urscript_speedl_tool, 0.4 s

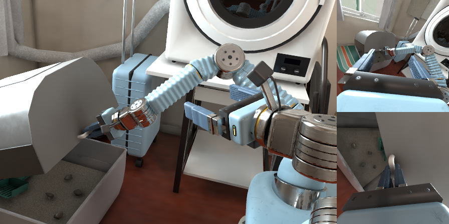R -212 603 977, -80 55 24, -52 -84 16, 14. L 109 246 540, -51 16 85, 83 -19 53, 94. Camera 1054, 5 45 89, 99 -10 0

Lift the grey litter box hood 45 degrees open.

speedl(in_tool([0.000, 0.226, 0.006, -0.05, 0.00, 0.00]), a=5) # right
rq_move(255) # right
speedl(in_tool([0.000, 0.000, 0.000, 0.00, 0.00, 0.00]), a=5) # left
rq_move(0) # left
